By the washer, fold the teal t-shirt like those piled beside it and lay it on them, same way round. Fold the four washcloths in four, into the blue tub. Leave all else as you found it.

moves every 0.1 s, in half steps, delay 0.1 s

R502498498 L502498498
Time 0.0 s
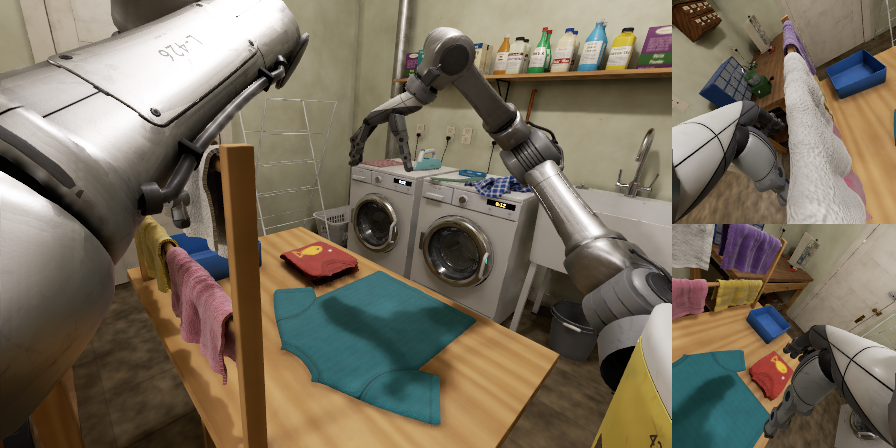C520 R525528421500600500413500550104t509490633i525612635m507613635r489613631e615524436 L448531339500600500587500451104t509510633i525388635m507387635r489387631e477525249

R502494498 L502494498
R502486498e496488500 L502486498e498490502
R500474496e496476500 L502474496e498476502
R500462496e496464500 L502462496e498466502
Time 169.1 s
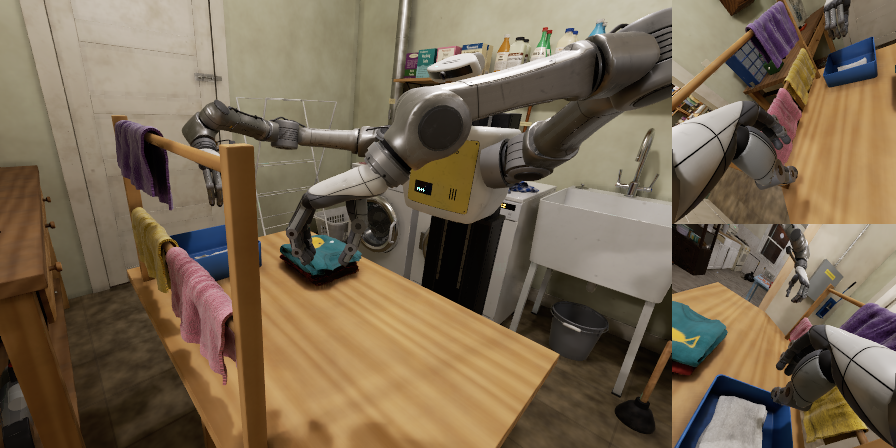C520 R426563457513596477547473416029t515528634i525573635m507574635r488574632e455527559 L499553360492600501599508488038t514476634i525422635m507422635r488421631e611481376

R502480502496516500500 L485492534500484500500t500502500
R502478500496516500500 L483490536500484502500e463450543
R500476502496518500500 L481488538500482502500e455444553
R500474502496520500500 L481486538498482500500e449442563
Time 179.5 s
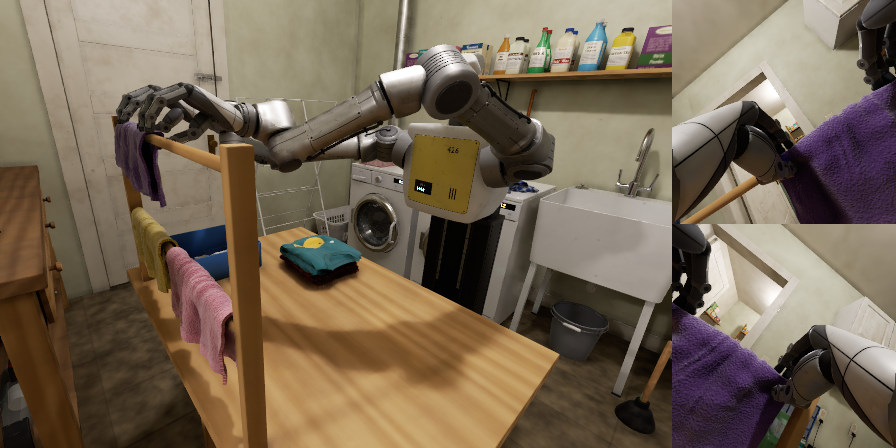C520 R392514427438552442462415464017t515531635i526565637m507565637r488563632e455544544 L422515392434552446540585533018t515470635i525435637m507435636r488438633e552489413

Rt502516496i498488497 Lt501494499i499505499m499504499r500504498
Rt502516496m500494497r501496498 Lt501489497i498507497m499505498
Rt502515496 Lt502485496i498509496m499507498
Rt502515496 Lt502484496i498510497
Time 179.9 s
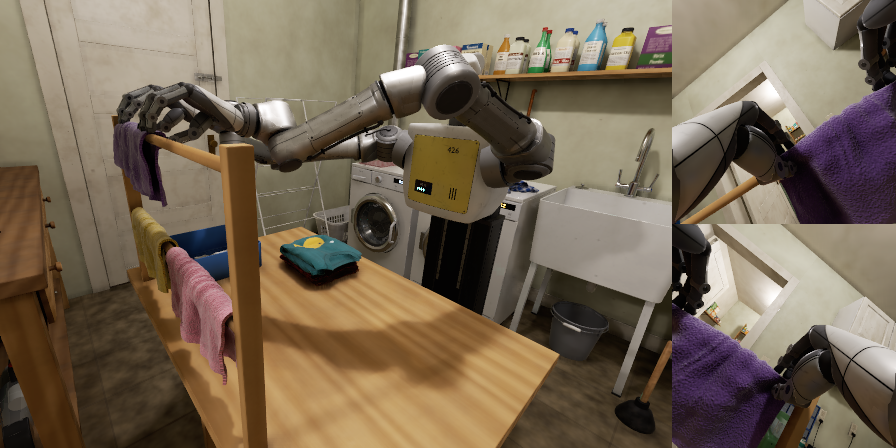C520 R392514427438552442462415464015t516533635i525564637m507564636r489562632e455544544 L422515392434552446540585533017t515469635i525436636m506436636r488439632e552489413

Rt502515496m499494498r500498499 Lt502485496
Rt502515496 Lt502485496i499509497
Rt502515496 Lt502485496
Rt502515496 Lt502485496
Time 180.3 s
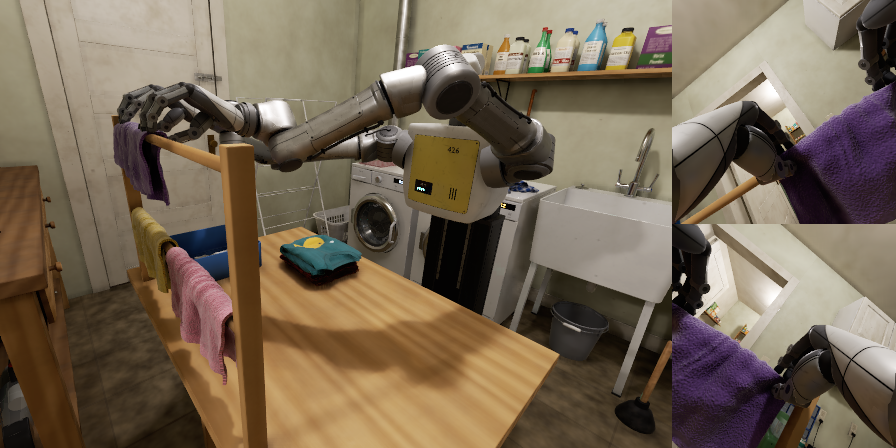C520 R392514427438552442462415464015t516533635i525564637m506564636r489561631e455544544 L423514392434552446540585533016t515468635i525436636m506436636r488439632e552489413

Rt502515496 Lt502485496
Rt502515496 Lt502485496
Rt502515496 Lt502485496
Rt502515496i498488496 Lt502485496
Rt502515496 Lt502485496
Rt502515496 Lt502485496
Rt502515496 Lt502485496
Rt502515496 Lt502485496
Rt502515496 Lt502485496
Rt502515496 Lt502485496
R502504498t502515496 L502502500t502485496
Rt502515496 L504502500t502485496
R504502500t502515496 L504502500t501485496
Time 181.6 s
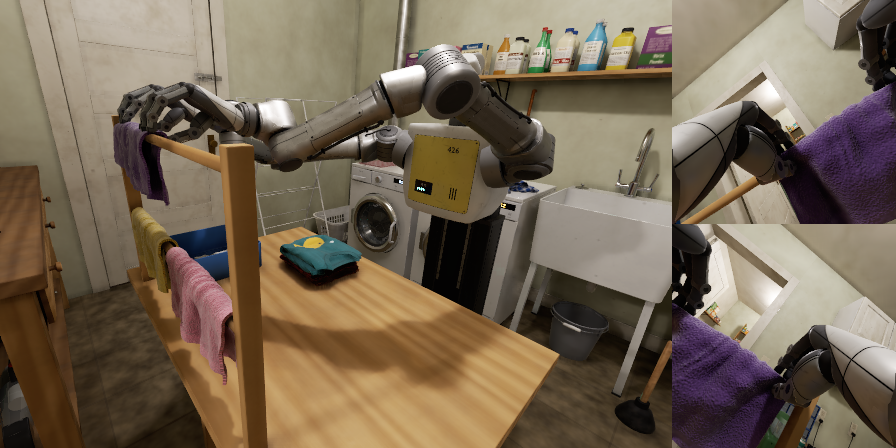C520 R393514427438552442462415464014t516534635i525563637m506564636r489561631e455544544 L423514393434552446540585533015t516468635i525437636m506436636r488439632e552489413

Rt501514496 L504500500t501486496
R502502500t501513496 L504500502t501487496
R502502500t501512497m500495498 L504500500t501487497
R504500500t501512497 L504500500t501488497
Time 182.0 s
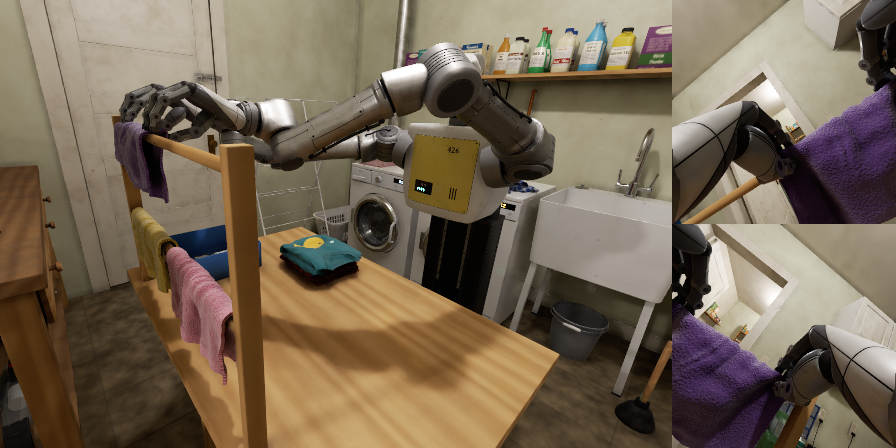C520 R393514428438552442462415464009t516537634i525561636m506563636r489560631e455544545 L423514393434552446541585533010t516464634i525438635m506437636r488440631e552488413

R504500500t501511497 L504498500t501489497
R504500500t501511497i499491497m500494498 L506498500t501489497i499507498
R504498500t501511497 L506498500t501490497m500505498
R504498502t501511497 L504498500t500492498
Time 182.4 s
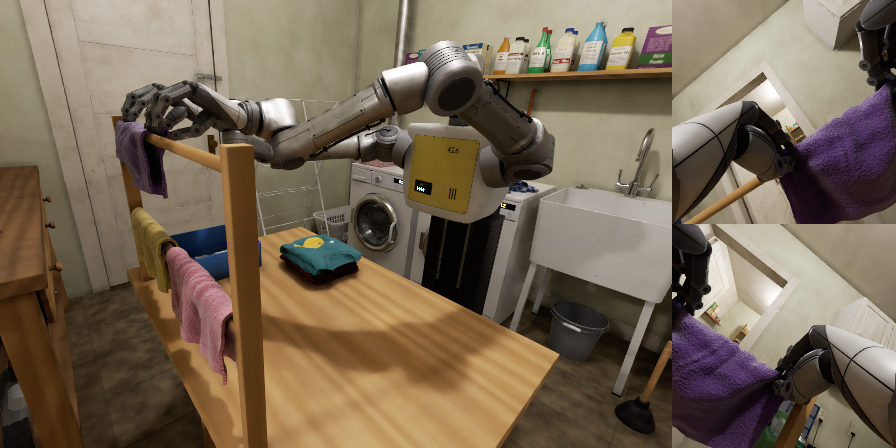C520 R394513428438553442462415464005t517539634i525558636m506561636r489560631e455543545 L424514394434552446541585533004t517460633i525439635m506439635r488441631e553487413

R504498502t501511497m500495498 L504498502t500493498i498507498
R504498502t501511497 L506498504t500493498
R504496502t501510497i499493498m500495498 L506496504t500493498i498508498
R506496502t501510497i499492498 L506496502t500492498m500503499
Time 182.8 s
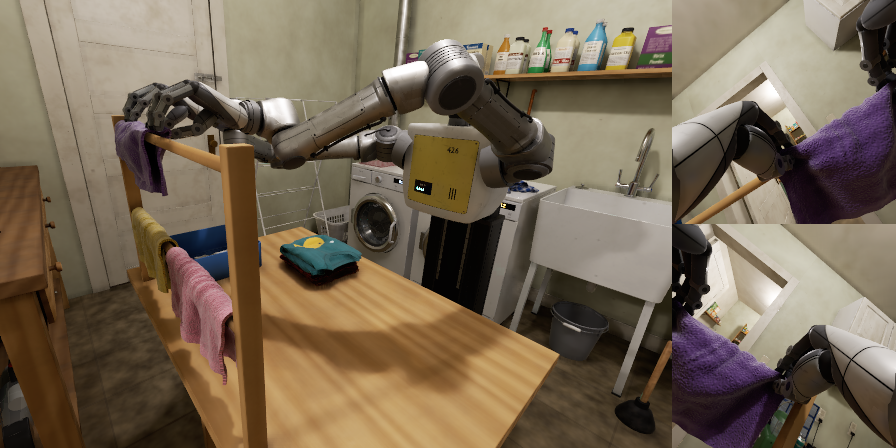C520 R394513429438553442462415464004t517540634i525558636m507561636r489560631e455543546 L424513394434552446541585533003t517459633i524440636m506441635r488442631e553486413

R506496502t501511496 L508496502t500492498m500503499
R506496502t501511496m500495498 L508496504t500492497i499508497m500504499
R506494502t501511496 L506494502t500491497
R508494502t501512496i498493497 L506494502t501491497
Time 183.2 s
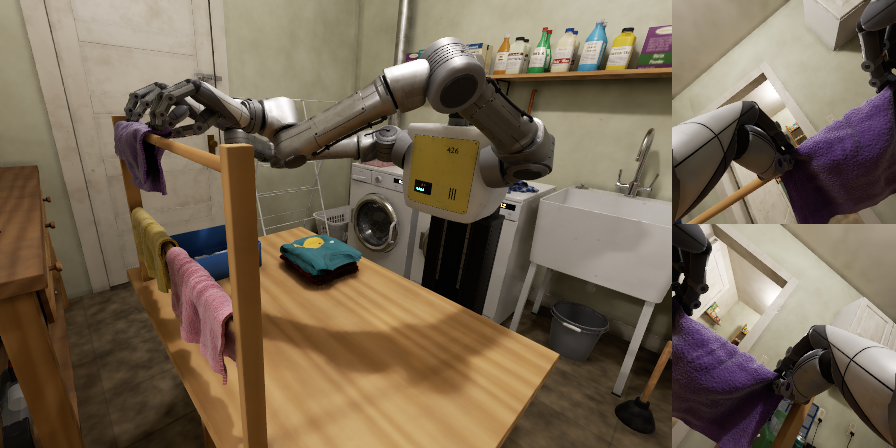C520 R395513429438553442462415464003t517539634i525557636m507560635r489559631e455543547 L425513395434552446541585533002t517460633i525441635m506441635r488442631e554485412

R508494502t501512496m499495498 L508494502t501491497
R508494502t501512496 L508496502t501491497
R506494502t501512496 L508496502t501491497
R506494502t501512496 L506494502t501491497e496500508
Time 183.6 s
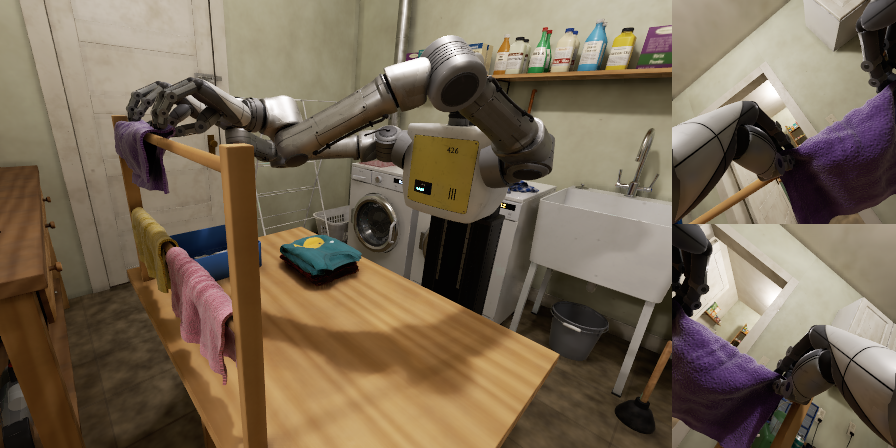C520 R395512429438553442462415464003t517539634i525557636m506560635r489559631e455542547 L426512395434552446541585533002t517460633i525441635m506441635r488442631e554485412

R506494502t501512496 L506494502t501491497
Rt501512496 Lt501491497
Rt501512496 Lt501491497
R504498500t501512496 Lt501491497
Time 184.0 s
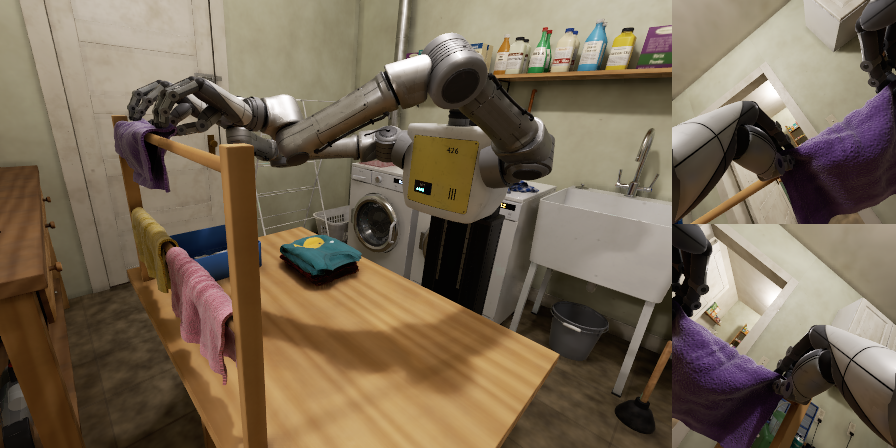C520 R396512430438553442462415464003t517539634i525557636m506560635r489559631e455542547 L426512396434553446541585533002t517460633i525441635m506441635r488442631e555484413

Rt501512496 Lt501491497
Rt501512496 L504498500t501491497
Rt501512496 Lt501491497
R504496502t501512496 Lt501491497
Rt501512496 Lt501491497
Rt501512496 Lt501491497
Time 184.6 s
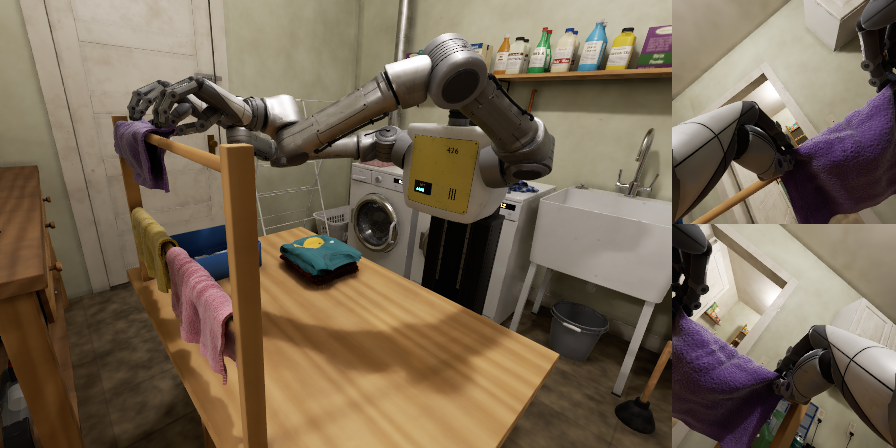C520 R396512430438553442462415464003t517539634i525557636m506560635r489559631e455542548 L426512395434553446541585533002t517460633i525441635m506441635r488442631e554484413

Rt501512496 Lt501491497
Rt501512496 Lt501491497
Rt501512496 Lt501491497
R506496502t501514496i498491497m500495498 L506494502t501488496i499508497m500504498r500501500
R512486508t502519493i498489495m500493497r500499500 L512486508502500500500t501483494i498511495m500506497
R518476514502500498500t502520493i498488495 L520476512502500498500t501483494r500502500
R522468518t502520493e498468518 L524470517t501483494
R524470519t502520493r500499500e498470516 L526470519t501483494i498511496
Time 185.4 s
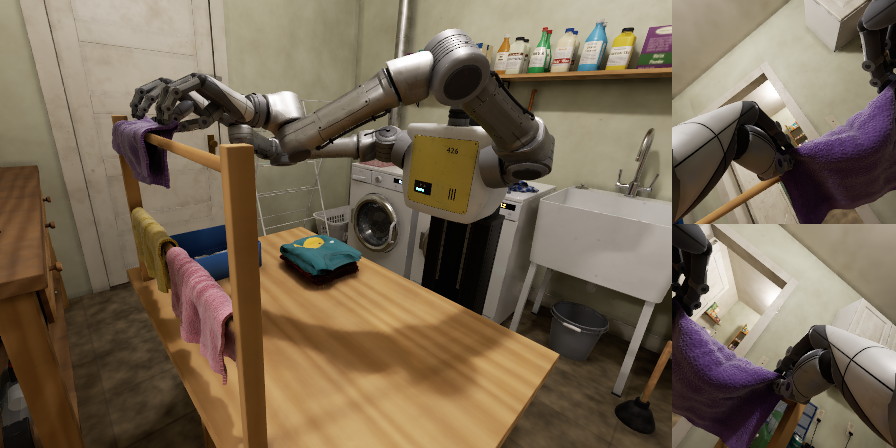C520 R397510432438553442461415463002t517540634i525556635m507560636r489559631e455540549 L427510397434553447541585534001t517459633i525442635m506441635r488443631e556481413

R524474521502500498500t502520493e500482516 L526474519502500498500t501483494r500502499
R526476521t502520493r500499500e500482516 L528478519t501483494
R528480523502500498500t502520493r500499499 L530482521502500498500t501483493i498512495
R531486525504500498500t502520493 L534484523502500498500t502483493m500507497
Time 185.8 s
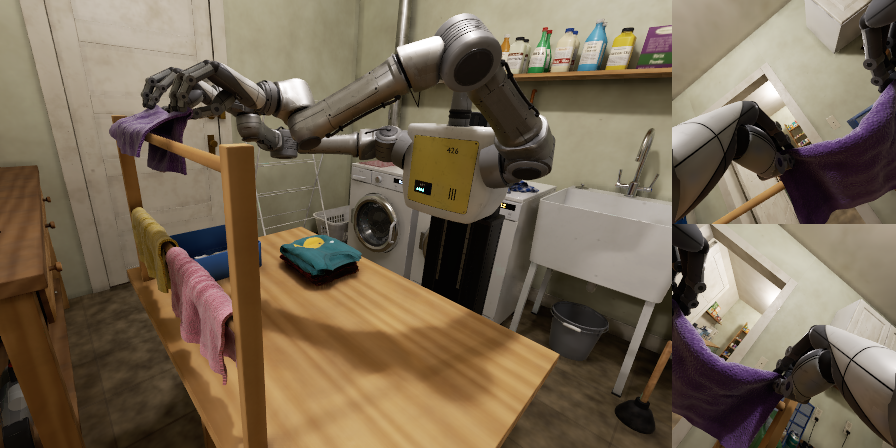C520 R402504436439555443460416462002t517540634i526556635m507560636r489558631e454535554 L432505401435555447542584535001t517459633i525442635m506441635r488445630e560475413

R537492529504498496500t502520492r500499500 L539492525504500496500t502483493e518474504
R541498531506498494500t502520492 L543500529506500492500t502483493
R547504535508498492500t502520492 L549504533506500492500t502482494
R553508535508500492500t502520493m499492497r500499500 L553508533506500492500t502482494
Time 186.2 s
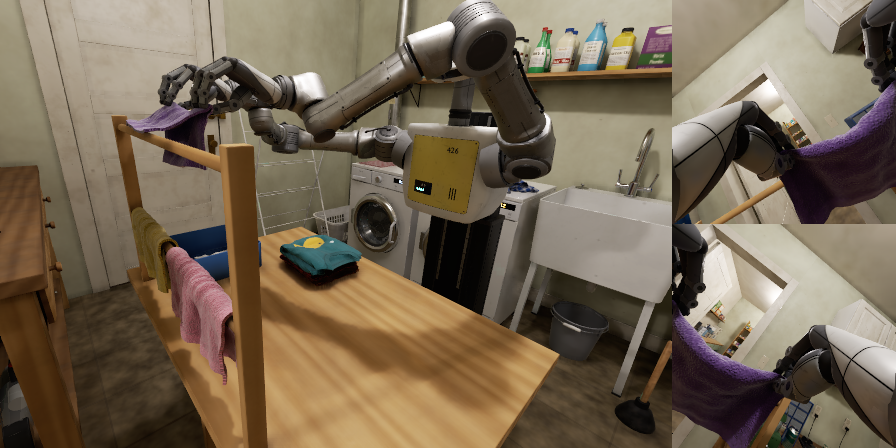C520 R410503443441559444458419459002t517540634i526556635m507560636r489557631e456530564 L441503407437559449545581537001t517459633i525442635m507442635r488445630e567467413

R553510533508500492500t502520493 L555512529506502492500t502482494e526476497
R549512525508498492500t502520493 L551514525506502490500t502482493
R540514515508498492500t502520492r500499500 L542514513506500490500t502482493
R528516503508498494500t502520492i496488495 L530516501506500492500t502482493
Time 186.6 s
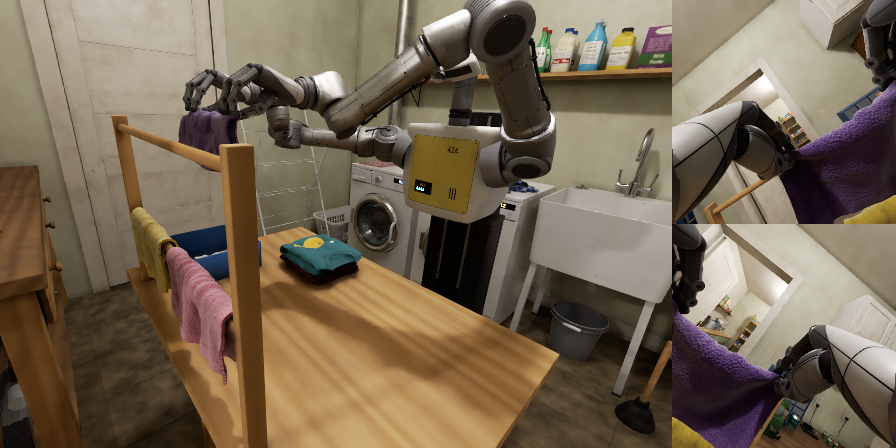C520 R421506449445565447454424455002t517540634i526556635m506559636r489556630e457527570 L452507413440564453551576540001t517459634i525442635m507441635r488445630e572463412

R522520488506498494500t502520492 L526520487506500492500t502482493
R524522481506500494500t502520492r500499500 L527524477506500494500t502482493
R531524473506500494500t502520492e493504472 L533526471506502494500t502482493e521506474
R537526467506500496500t502520492e493508466 L537528467504502494500t502482493e523506472
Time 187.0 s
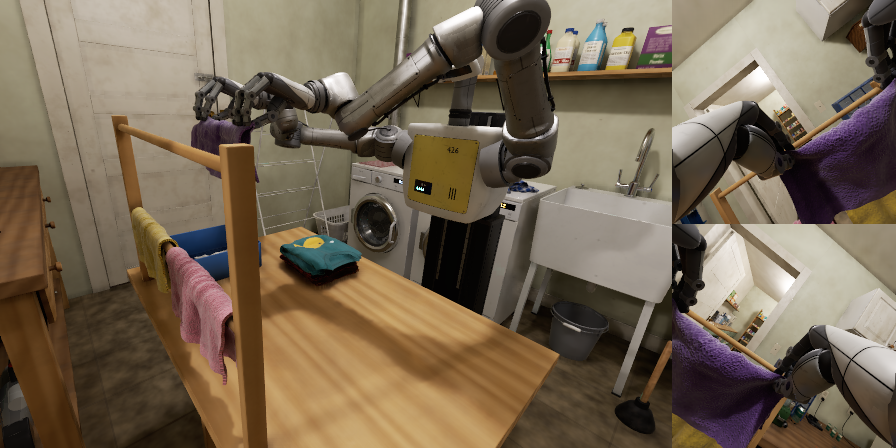C520 R425512447449570450451428451002t517540634i524556635m506559636r489555631e456527567 L457512410443569456554572543001t517459634i525442635m507442635r488445630e577463407

R541530463504500496500t502520492r500499500e491516456 L541530463504500494500t502482493e525510467
R545532459504498496500t502520492e491520450 L543534457504500494500t502482493e527514461
R545536455506498494500t502521492e493520446 L545536453504500494500t502482493e533518459
R547538451506500494500t502521492r500499500e495520440 L547538451504500494500t502482493e535518459
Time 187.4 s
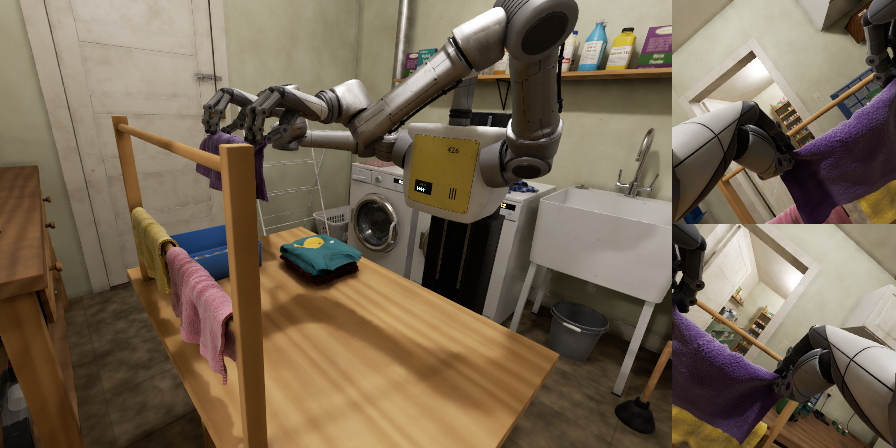C520 R434519438451573452449431448002t517540634i524556635m506559636r489554631e455530557 L465519402446573458558569544001t517459634i525442635m507442635r488445630e584465399

R549538451506500494500t502521492e497522438 L547540451504500494500t502482493e535520459
R549536451504498496500t502521492e499522438 L547538451506502494500t502482493e537520459
R547538453504498496500t502521492r500499500e501522440 L545538451506502494500t502482493e537522461
R543538455504500496500t502521492 L543538453504500494500t502482493e535524465
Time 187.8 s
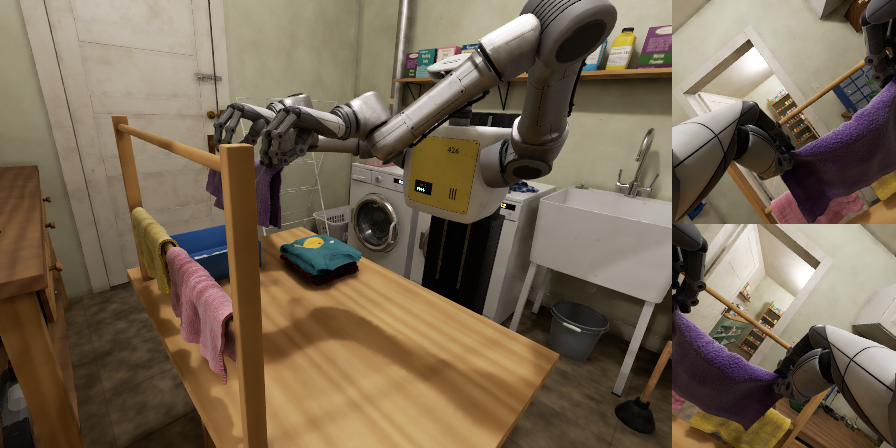C520 R442527429454576454447435446002t517540634i524556635m506559636r489553631e454534547 L474527393448576460560565546001t517459634i525442635m507442635r488445630e590468392

R541538457506500496500t502521492 L541536457504500496500t502482493e531524469
R539536461506500496500t502521492r500499500 L539536461504500496500t502482493e531528467
R535532463504500496500t502521492 L535534463504500494500t502482493e531542459
R533534463504500496500t502521492 L531534463504500494500t502482493e531546459
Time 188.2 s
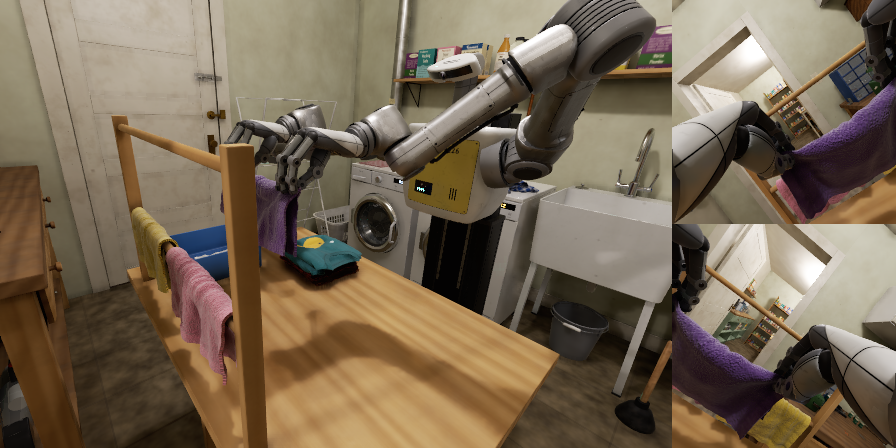C520 R451536419457580457444439443002t517540634i524556635m506559636r489552631e455539533 L483536382451579463563561548001t517459634i525442635m507442635r488445630e600475383

R531534461502500496500t502521492r500499500 L529534461504500496500t502482493e527536469
R529534463502500496500t502521492 L529532461t502482493e525528477
R527532465504500496500t502521492 L527532463502500496500t502482493
R525532465t502521492r500499499 L525532465502500496500t502482493
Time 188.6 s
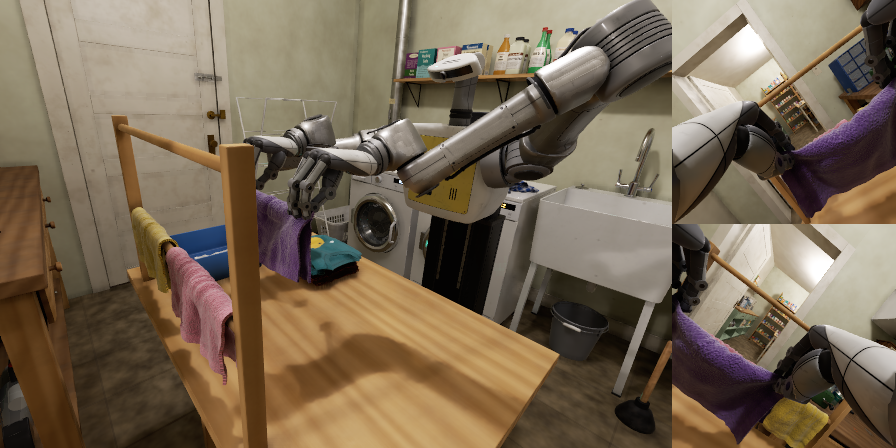C520 R457544410459582459443442442002t517540634i524556635m506558636r489551631e458543523 L489544373454581465565558549001t517459634i525442635m507442635r488445630e606481377

R523530464502500498500t502521492 L523530464504500496500t502482493
R521530466502500496500t502521492 L521530464t502482493
R521528466504500496500t502521492 L521528466502500496500t502482493
R519528468t502521492e515510464 L519528468502500496500t502482493
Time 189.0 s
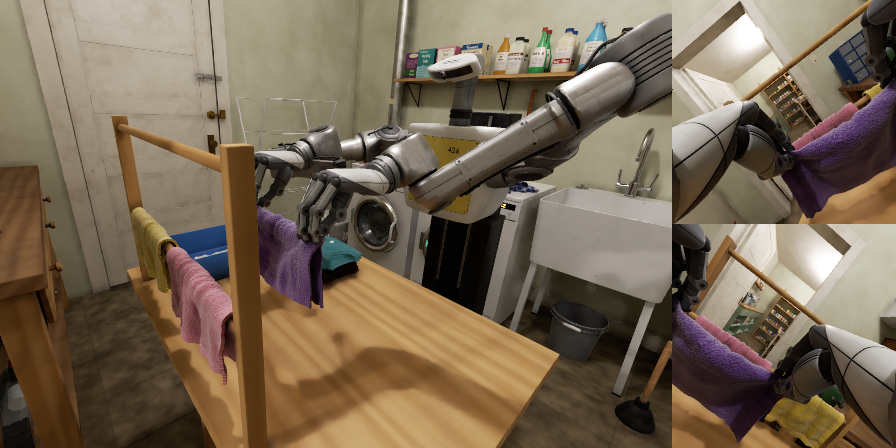C520 R461550403461583461441445441002t517540634i524556635m506558636r489550630e460546516 L493550366456583467566555550001t517459634i525442635m507442635r488445630e610485374

R519526470502498498500t502521492r500501501e513508470 L517526470t502482493e516538480
R515524472t502521492e513510474 L517524470502500498500t502482493
R515524472502500498500t502521492 L515524472t502482493
R513522476502500496500t502521492r500499500 L513522474502500498500t502482493
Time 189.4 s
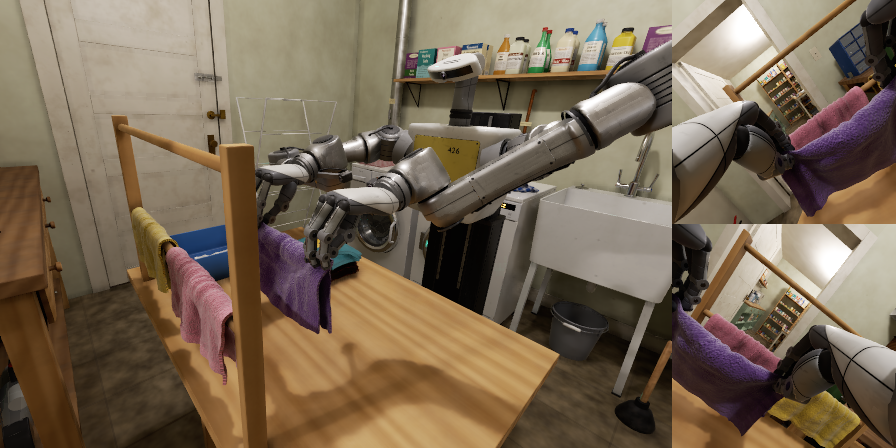C520 R465557396463585462441447439002t517540634i524556635m506558636r489551630e463548510 L496557359458585468568553551001t517459634i525442635m507442635r488445630e614491371

R512520478t502521492 L513520476502500498500t502482493
R512518478502500498500t502521492 L512518478502500498500t502482493
R512518480t502521492 L510516482502500498500t502482493
R510514484t502521492r500499500 L508514484t502482493
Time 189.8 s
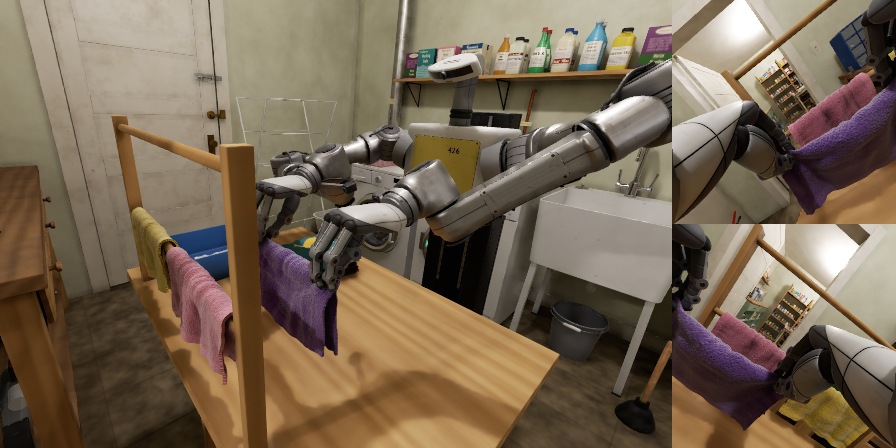C520 R467562390464586464440449438002t517540634i524556635m506558636r489550630e466550504 L499562353459586469568551552001t517459634i525442635m507442635r488445630e617494369

R504508492t502521492 L504508492500500498500t502482493
Rt502521492 Lt502482493
R500498504t502521492 Lt502482493
Rt502521492 Lt502482493
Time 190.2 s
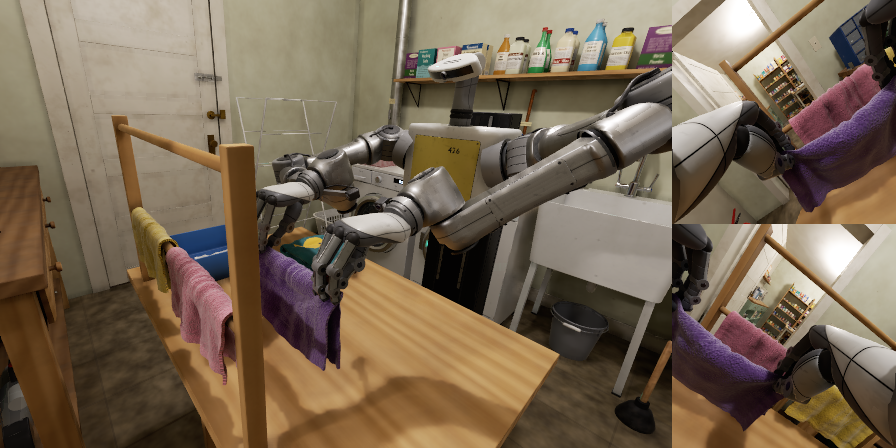C520 R468564388464586464440450438002t517540634i524556635m506558636r489549630e467551502 L500564351460587470569550552001t517459634i525442635m507442635r488445630e618496368

Rt502521492 Lt502482493
Rt502521492 Lt502482493
R500498504t502521492 Lt502482493
R498498504t502521492 L498496504t502482493
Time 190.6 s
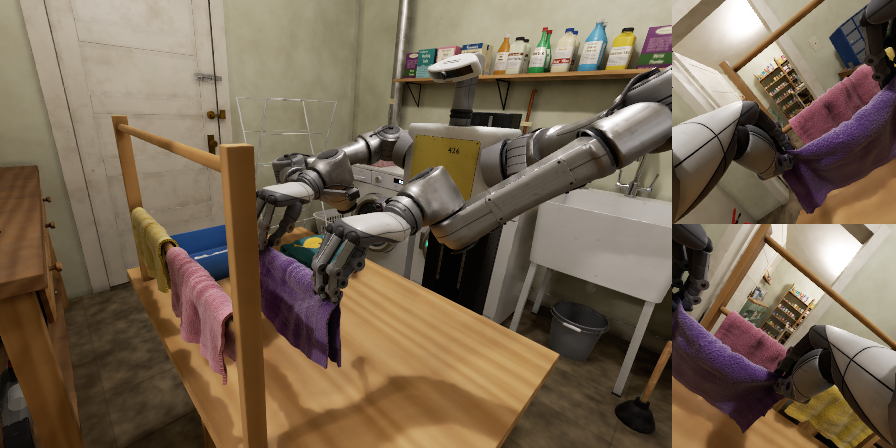C520 R469564388464586464440450438002t517540634i524556635m506558636r489549630e467551502 L500564351460587470569550552001t517459634i525442635m507442635r488445630e618496368

Rt502521492 Lt502482493
R498498504t502521492 Lt502482493
R500498504t502521492 Lt502482493
Rt502521492 L500498504t502482493
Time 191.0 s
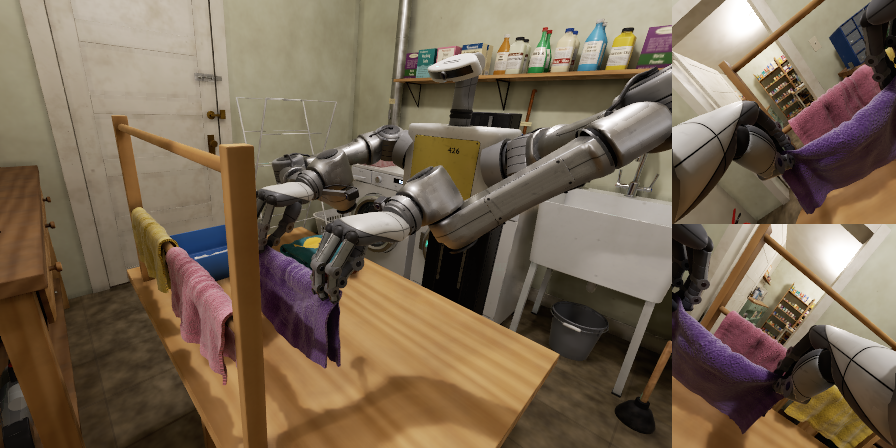C520 R468564388464586464440450438002t517540634i524556635m506558636r489549630e467551502 L500564351460587470569550552001t517459634i525442635m507442635r488445630e618496368

Rt502521492 Lt502482493
Rt502521492 Lt502482493
Rt502521492 Lt502482493
Rt502521492 Lt502482493
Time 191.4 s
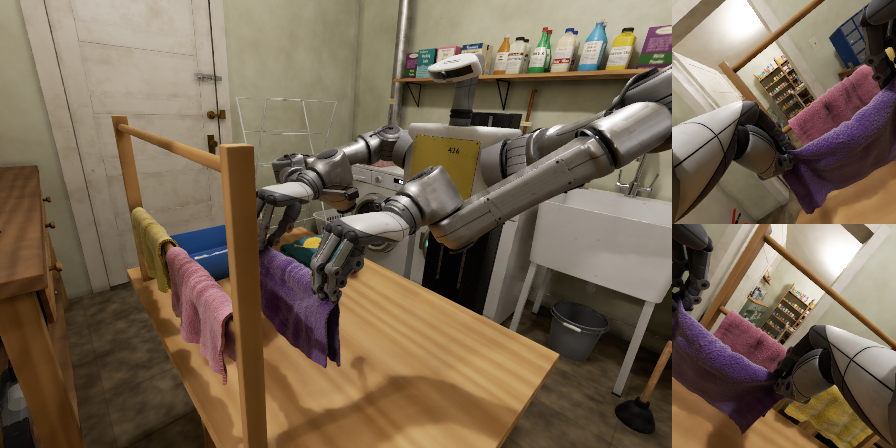C520 R468564388464586464440450438002t517540634i524556635m506558636r489549630e467551502 L500564351460587470569550552001t517459634i525442635m507442635r488445630e617496368

Rt502521492 Lt502482493
Rt502521492 Lt502482493
Rt502521492 Lt502482493
Rt502521492 Lt502482493
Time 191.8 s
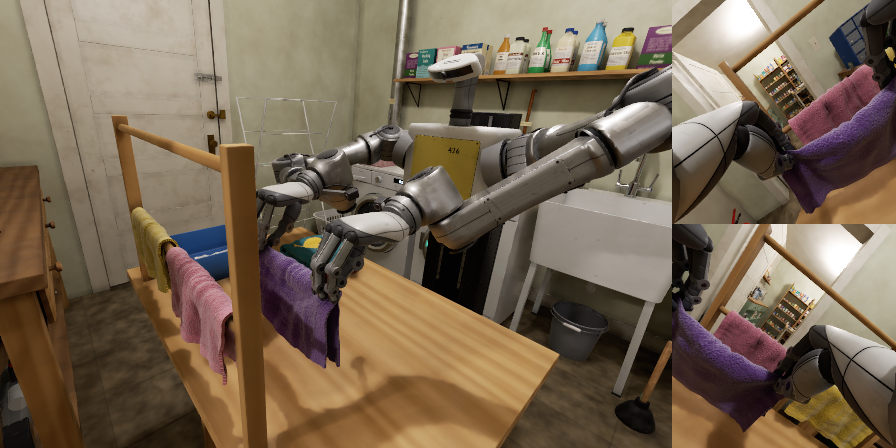C520 R468564388464586464440450438002t517540634i524556635m506558636r489549630e467551502 L500564351460587470569550552001t517459634i525442635m507442635r488445630e617496368

Rt502521492 Lt502482493
Rt502521492 Lt502482493
Rt502521492 Lt502482493
Rt502521492 Lt502482493
Rt502521492 Lt502482493
Rt502521492 Lt502482493
